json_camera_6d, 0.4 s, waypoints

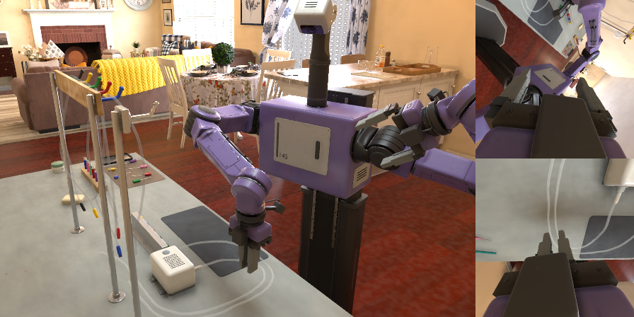R 26 259 964, -3 93 36, -72 -27 64, 17. L 303 -33 869, -63 32 71, -59 -79 -17, 94. Base. Camera 674, 0 -94 -35
{"right": {"position": [0.026, 0.259, 0.964], "rotation": [-0.693, 0.244, -0.678, -0.720, -0.270, 0.639], "gripper": 0.017}, "left": {"position": [0.303, -0.033, 0.869], "rotation": [-0.504, 0.531, -0.681, -0.593, -0.787, -0.174], "gripper": 0.094}, "base": [0.000, 0.000, 0.000]}

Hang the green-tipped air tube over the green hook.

{"right": {"position": [0.050, 0.338, 0.991], "rotation": [-0.731, 0.240, -0.638, -0.682, -0.256, 0.685], "gripper": 0.017}, "left": {"position": [0.303, -0.034, 0.870], "rotation": [-0.505, 0.531, -0.681, -0.592, -0.787, -0.175], "gripper": 0.094}, "base": [0.000, 0.000, 0.000]}
